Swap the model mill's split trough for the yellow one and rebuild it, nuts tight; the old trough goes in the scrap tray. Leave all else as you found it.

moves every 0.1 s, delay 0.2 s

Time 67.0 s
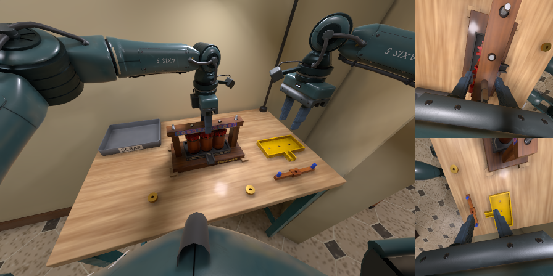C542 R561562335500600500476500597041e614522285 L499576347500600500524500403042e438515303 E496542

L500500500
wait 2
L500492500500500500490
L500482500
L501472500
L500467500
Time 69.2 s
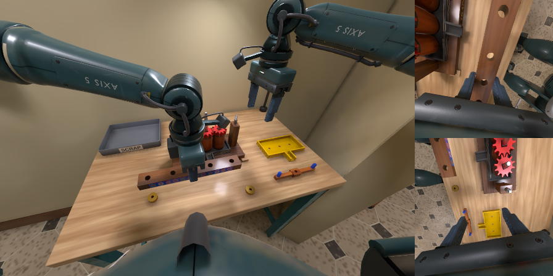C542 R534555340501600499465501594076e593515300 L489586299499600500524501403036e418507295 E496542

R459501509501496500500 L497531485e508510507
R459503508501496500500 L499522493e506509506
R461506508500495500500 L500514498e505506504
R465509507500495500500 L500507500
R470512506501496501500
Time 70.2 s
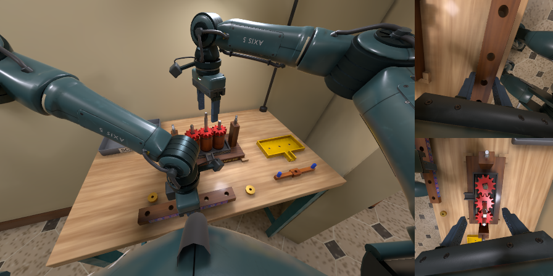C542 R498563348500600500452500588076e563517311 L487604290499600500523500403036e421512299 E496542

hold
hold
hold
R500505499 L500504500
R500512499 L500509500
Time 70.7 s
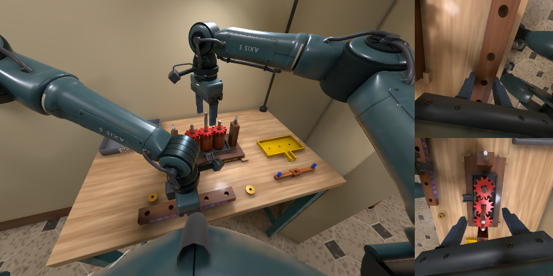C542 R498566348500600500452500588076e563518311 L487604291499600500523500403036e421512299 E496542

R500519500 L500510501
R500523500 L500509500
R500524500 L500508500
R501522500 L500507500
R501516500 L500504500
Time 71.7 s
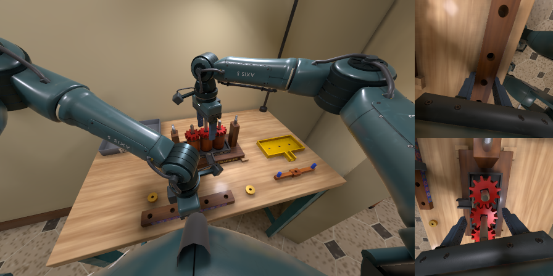C542 R498581348500600500452500588076e565525313 L487610291500600500523500403036e423516301 E496542

hold
R500500500
hold
hold
hold
hold
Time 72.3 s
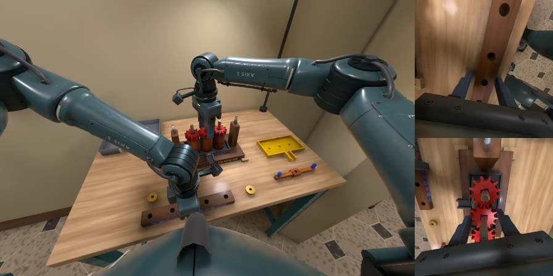C542 R498581348500600500452500588054e565525313 L487610291500600500523500403050e422516301 E496542

R500500500500500500490
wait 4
R500492500 L500493500
R500483500e498488498 L500485500
R500474500 L495477503
R500469500 L490472508
R500466500 L484470513
R500465500 L479470516500500500484
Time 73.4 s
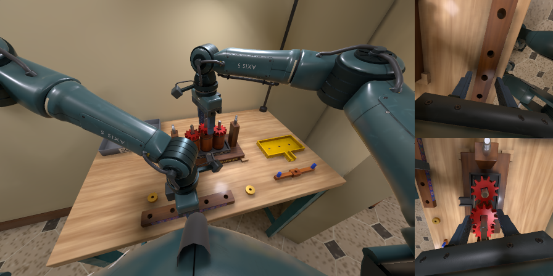C542 R498573348500600500452500588054e564520311 L485603292500600500523500403050e417511297 E496542

R500466499 L475471519
R503468498 L473471521
R514473490 L472472521
R526481482 L473472521e476494479
R535495476 L474471521e480495481
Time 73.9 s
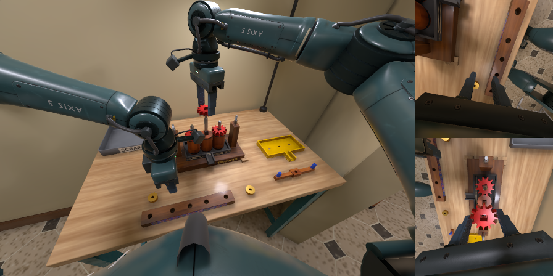C542 R499554346500600500452500588054e565512309 L473586302500600500523500403034e401508286 E496542

R538510474 L474471522e483497483
R536523474 L476472525500500500500e488497487
R533532476 L481472527
R530536478 L496477531
R529538479 L511483533
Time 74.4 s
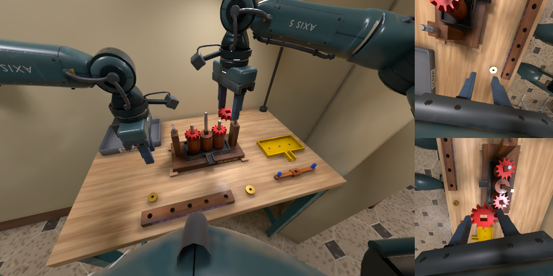C542 R518558334500600500452500588054e588515303 L459571315500600500523500403034e393505278 E496542

R529538480e532516485 L524489532
R529538479 L531494530
R528537479 L534497528
R528537480 L536499526
R528536480 L535501524
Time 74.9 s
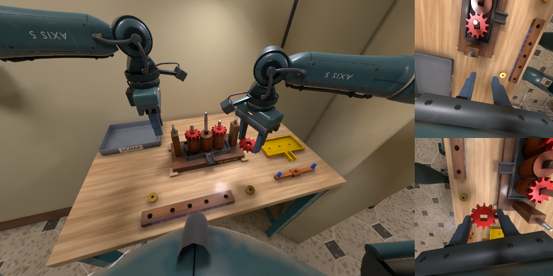C542 R534578322500600500452500588054e606525295 L469563331500600500523500403034e409504290 E496542

R527535480 L532504522e536503515
R521533484 L526506518e530504512
R514528490 L519508513e521506509
R507520495 L509510507e511504505
R502513498 L503510502e503504503
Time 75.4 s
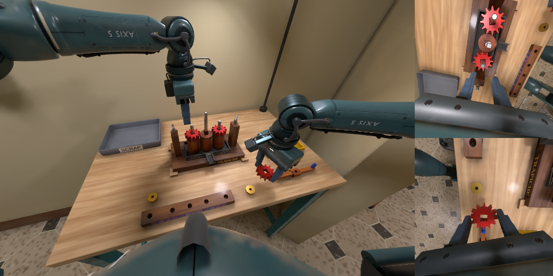C542 R547597312500600500452500588054e617535285 L485565343500600500523500403034e426506298 E496542

R500506500 L500506500
hold
hold
hold
R499504500 L500506500
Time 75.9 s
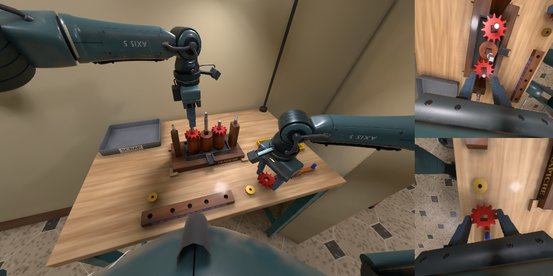C542 R548602312500600500452500588054e617536284 L487569344500600500523500403034e427508298 E496542

R499509500 L500513500
R500511500 L499519500
R500509500 L499520500
R500508500500500501500 L500517500
R500507500 L500512500
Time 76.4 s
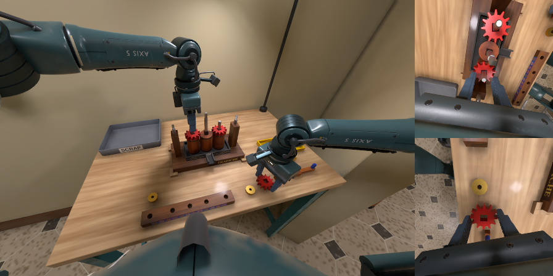C542 R548606312500600500452500588054e617538285 L487576344500600500523500403034e426511299 E496542

L500506500
R500501500
hold
R500500500500500500514 L500500500500500500473
hold
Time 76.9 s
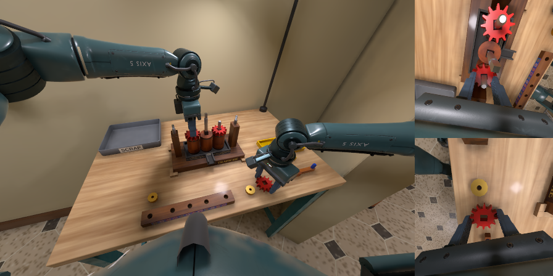C542 R548608312500600500452500588054e617538285 L487579344500600500523500403034e426512300 E496542

hold
hold
hold
hold
hold
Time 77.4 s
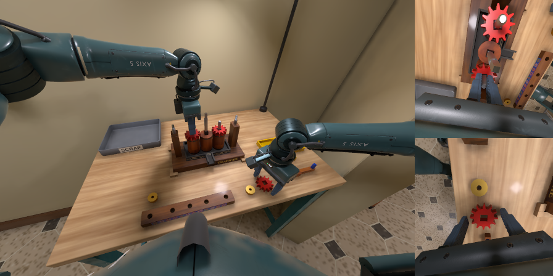C542 R548608312500600500452500588068e617538285 L487579344500600500523500403011e426512300 E496542

hold
R500493500 L500492500
R500484502 L500483499
R499473510500501500500 L501475496
R497466519500503500466e495483505 L501473490
R496462527500504500500 L501480476
R496461531500504499500 L499489464e485484488
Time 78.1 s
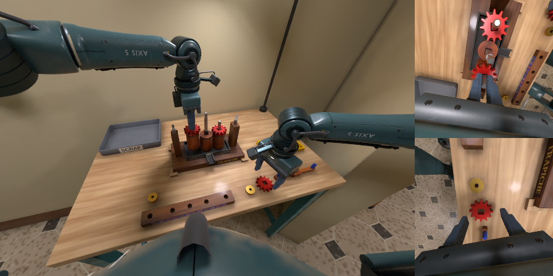C542 R547597316499600500454500589068e616534285 L487570342500600500523501403011e425508298 E496542

R496461532500504499500 L493489459e479483484
R496462532500505500500 L486486457e474484481
R494462533500505500500 L482491455e471488480
R491463533500504500500 L481501455e471493482
R482467531501505500500 L483518462e476501488
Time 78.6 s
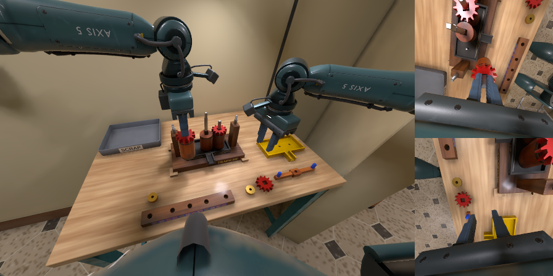C542 R545576333500600499462500592034e608525292 L482563320500600501523501403011e413500289 E496542

R473472528501506500500 L486530470e483507494
R463481524500505500500 L491534481e491510501
R456489518500505499500 L495530491e497510505
R452496513501505499500 L498522497
R452500510501504500500 L500514499
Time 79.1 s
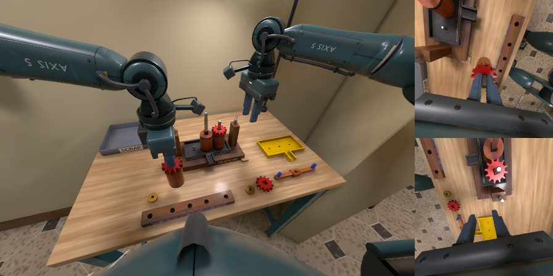C542 R529563347500600499471501596034e589518303 L475578306500600500524500403011e405503287 E496542

R460505507500503501500
R472510505500503501500 L500502500
R486512503
R496511501
R500506500
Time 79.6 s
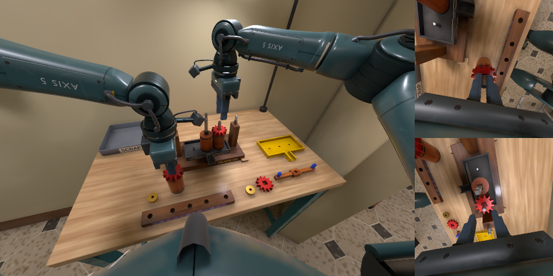C542 R510566351500600499476501597034e573518309 L475582306500600500523500403011e405505288 E496542

hold
R500500499 L500499500
hold
R500501500 L500500500
R501506500 L500504500
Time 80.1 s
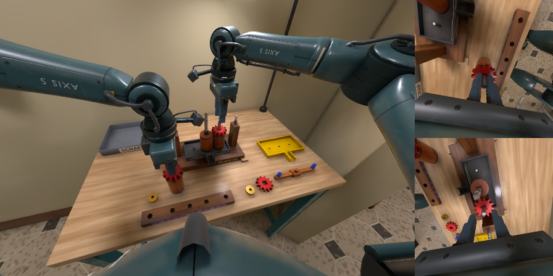C542 R510568351500600500476500597034e573519310 L475582306500600500523500403011e405505288 E496542

R501513500500499499500 L500508500500499500500
R500518500 L500510500
R500520500 L500510500
R500517500 L500508500
R500511500 L500506500
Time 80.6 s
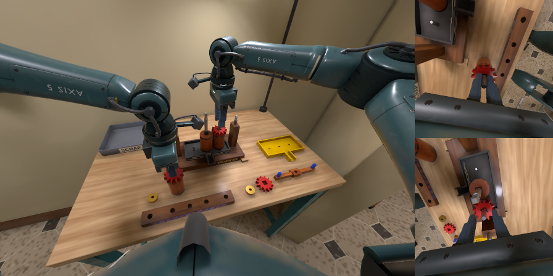C542 R510575351501600500475500597034e574522310 L475586306500600500524500403011e406506289 E496542

R500505500 L500503500
L500501500
hold
R500500500500500501472 L500501500500500500514
hold
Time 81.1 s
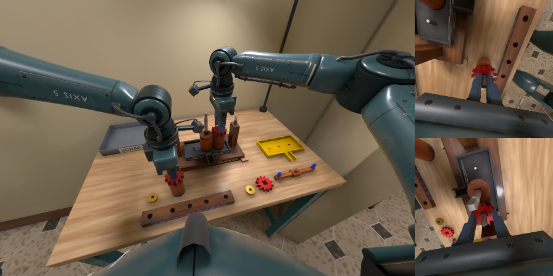C542 R510578351500600500475500597034e574524311 L475587306500600500524500403011e406507290 E496542

R500500500500500500500
hold
hold
hold
hold
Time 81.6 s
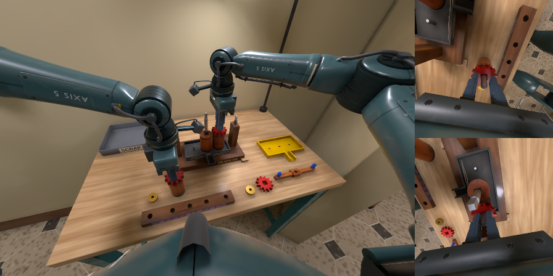C542 R510578351500600500475500597011e574524311 L475587306500600500524500403025e406507290 E496542

hold
R500492500
R501483499
R502475496
R504473491 L500499499
R511483479 L500494499
R519497470e530494488 L500488500500500500509
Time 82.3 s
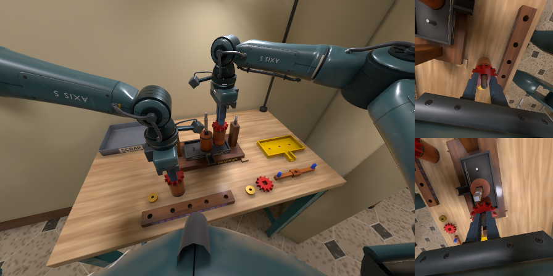C542 R511569349500600500475500597011e575520309 L475587306500600500524500403025e406507290 E496542

R532508473e538499485 L501481502
R541511480 L502476504
R547509485 L506474511
R549504487 L510475517e511490501
R550504487 L514478523e517492505
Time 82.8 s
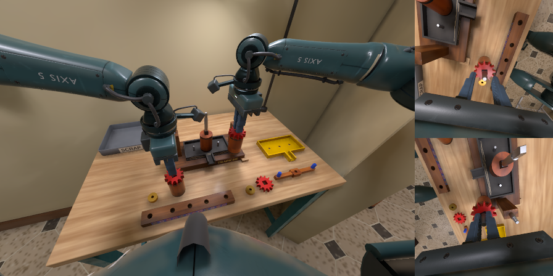C542 R529571336500600500475500597011e595520301 L477577308500600500524500403034e406503288 E496542

R547506487 L516481528e521496508
R535514491 L517483531
R523519494 L518483532
R511518497500501499500 L518483532
R503513499 L518483531500501500500
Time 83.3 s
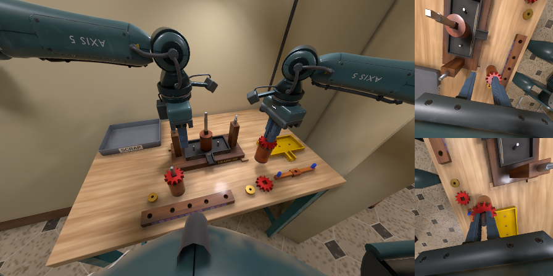C542 R551577331500600500475500597011e612526288 L485566323500600500524500403034e417501292 E496542

R500506500500500500500 L518483532
L518484532
L516487529
L514490525
L512495521
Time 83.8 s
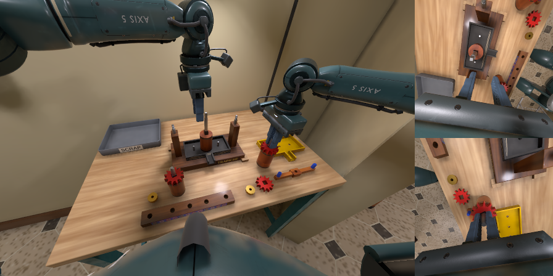C542 R551581330500600500476500597011e613527288 L495557340500600499523499403034e433503297 E496542

L509500516
L504505509
L501507502
L500505500
R500500500
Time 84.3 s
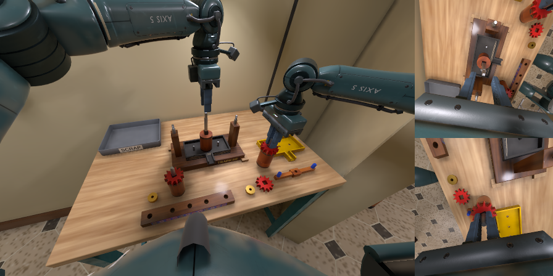C542 R551580330500600500476500597011e613527288 L499557347500600500523500403034e441506299 E496542

hold
hold
R499504500 L500506500
R499508500 L500513500
R500510500 L499520500
R500509500 L499523500e497506503
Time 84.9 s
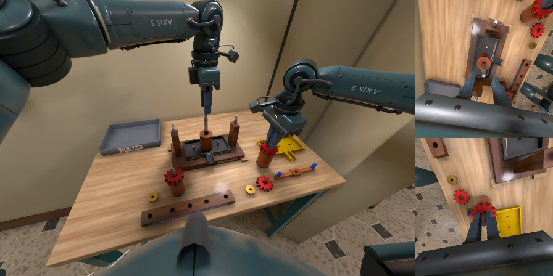C542 R551582331500600500476500597011e613528288 L499560347500600500523500403034e440507300 E496542

R500507500 L500524500e498506503
R500506500 L501522500
L500517500
R500501500 L500511500
L500505500
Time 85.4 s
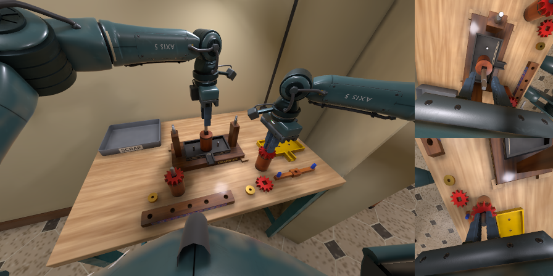C542 R551586331500600500476500597011e613530288 L499572347500600500523500403034e439511301 E496542

hold
hold
R500501500500500500514 L500500501500499500472
hold
L500500500
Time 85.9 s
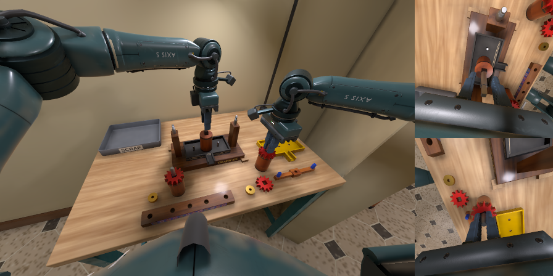C542 R551586331500600500476500597011e613530288 L499574347500600500524500403030e439512302 E496542

hold
hold
hold
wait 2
R500493500 L500493500
R501484500500500500540 L500485499
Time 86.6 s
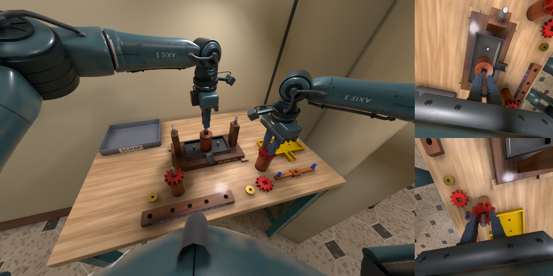C542 R551587331500600500476500597025e613530288 L499574347500600500524500403011e439512302 E496542

R503475502500500500540 L500477497
R508471507500500500540 L499474493
R520483517500500500540 L496485479
R531500525500500500540e505501494 L492501464
R535515528500500500540e505504495 L491509457
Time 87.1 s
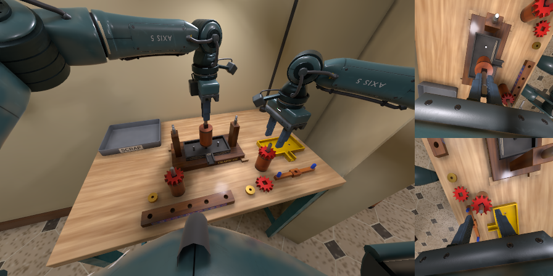C542 R556576334500600500476500597056e614527287 L498565343500600500524500403011e436507299 E496542

R534521528500500500540e504510498 L491511454
R533526527500500500535e502510500 L491511454
R533527526e500510502 L491511457e481492490
R532527526 L493513466e487494493
R530527524 L496515477
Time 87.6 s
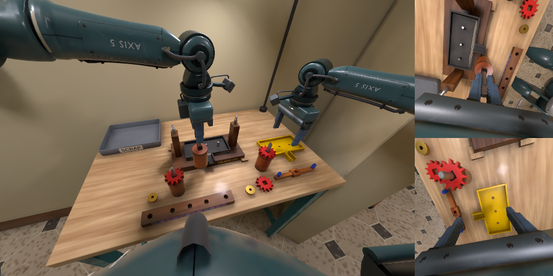C542 R574587349500600499476501597101e615531286 L493570319500600500524500403011e423501294 E496542

R523526519 L498514489
R516524513 L499511497
R508518506 L500506500
R502512502
R499505500
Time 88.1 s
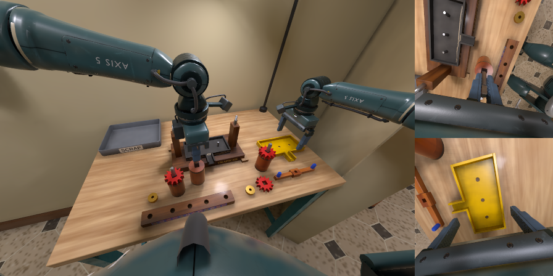C542 R585600357500600499476501597109e614536289 L492577312500600500524500403011e421502294 E496542

hold
R500500500
hold
R500500500 L500500500
L500504500
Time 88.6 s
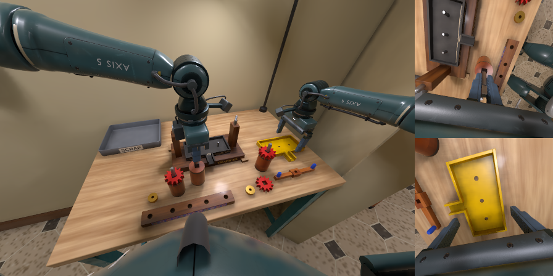C542 R585601358500600500476500597109e614537289 L492577312500600500524500403011e421502294 E496542

L500508500
L500510500
L500510500
L500508500
L500506500500500500514
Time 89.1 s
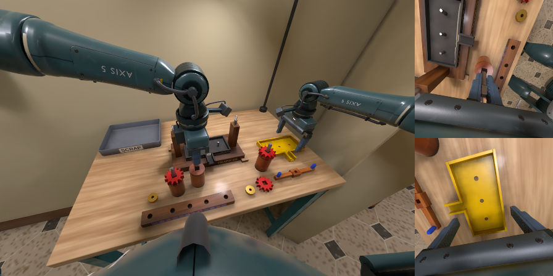C542 R585601358500600500476500597109e614537289 L492581312500600500524500403011e421504295 E496542

L500504500
hold
hold
hold
hold
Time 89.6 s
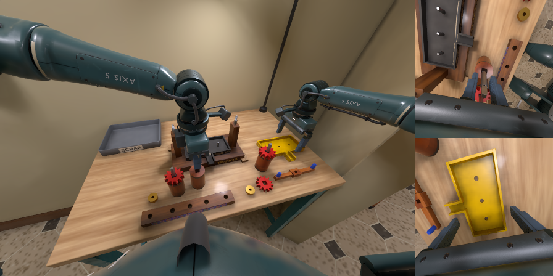C542 R585601358500600500476500597109e614537289 L492583312500600500524500403025e422505295 E496542

L500491500
L500481500
L500470500
L502462501500500500540
L511464506500500500540e510486494
L520474513500501500540e521491500
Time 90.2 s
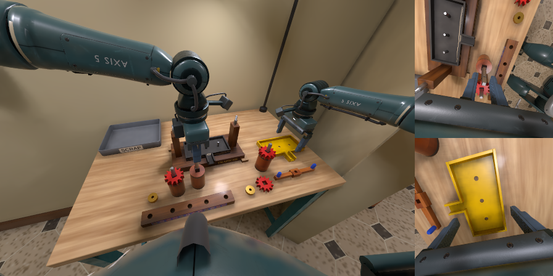C542 R585601358500600500476500597109e614537289 L492571313500600500524500403029e421501293 E496542

L515499526500501500540e519505508
L503522536500500500540
L494535541500500500540
L492537539500500500540
L491538538500500500536
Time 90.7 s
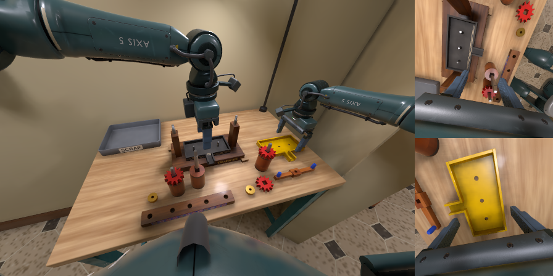C542 R585601358500600500476500597109e614537289 L497572327500600500523500403074e429505297 E496542

L490537537
L492534530
L494530521
L497522511
L499514504
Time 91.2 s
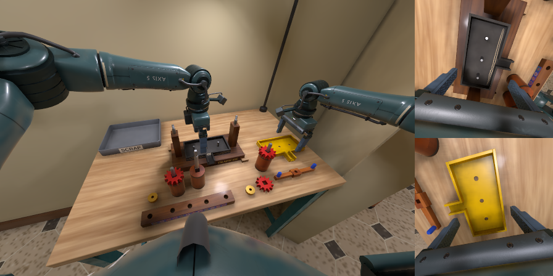C542 R585601358500600500476500597109e614537289 L493591344500600499523499403110e432519303 E496542

L500507501
hold
hold
hold
R500504501 L500504499
R501509501 L500509499
